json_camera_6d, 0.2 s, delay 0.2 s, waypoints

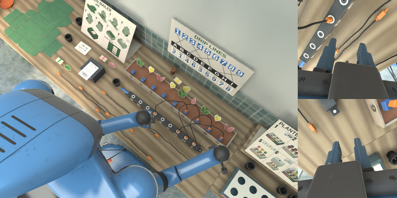R 347 301 1341, 7 23 97, 86 -50 5, 28. L 0 123 1428, 12 14 98, -17 98 -12, 43. Base. Camera 1510, 0 -35 -94
{"right": {"position": [0.347, 0.301, 1.341], "rotation": [-0.499, -0.834, 0.236, 0.863, -0.502, 0.052], "gripper": 0.028}, "left": {"position": [0.000, 0.123, 1.428], "rotation": [0.978, 0.154, -0.143, -0.171, 0.978, -0.118], "gripper": 0.043}, "base": [0.000, 0.000, 0.000]}

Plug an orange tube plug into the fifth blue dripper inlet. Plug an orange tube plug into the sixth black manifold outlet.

{"right": {"position": [0.288, 0.329, 1.372], "rotation": [-0.594, -0.596, 0.541, 0.762, -0.632, 0.141], "gripper": 0.028}, "left": {"position": [-0.051, 0.092, 1.469], "rotation": [0.862, 0.482, 0.154, -0.462, 0.874, -0.150], "gripper": 0.046}, "base": [0.000, 0.001, 0.001]}
